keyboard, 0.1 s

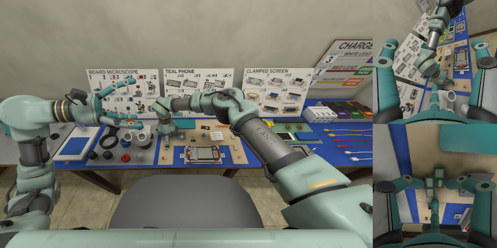R -101 592 409, 0 100 0, 90 0 -43, 46, tips 0 -31 133, 26 16 133, -26 16 133. L -167 268 300, 90 26 36, 38 -3 -92, 142, tips 0 82 147, 71 -41 147, -71 -41 147. Base. Head 0 49. Camera 599, 0 75 66, 100 0 0

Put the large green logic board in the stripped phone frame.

R> k1 x7 thumb 0 3 0 index -4 -3 1 middle 4 -3 0
